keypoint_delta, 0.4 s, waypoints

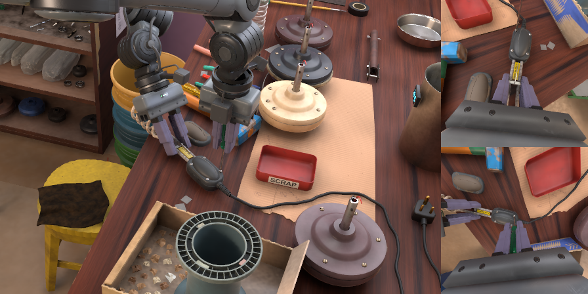R 69 673 772, 0 100 -1, 91 0 -41, 13. L -18 760 850, 42 77 -48, -75 0 -66, 25. Camera 782, 6 66 75, 100 -9 0

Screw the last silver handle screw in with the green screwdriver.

R499504500524500506475500494 L500500500519500516481500483
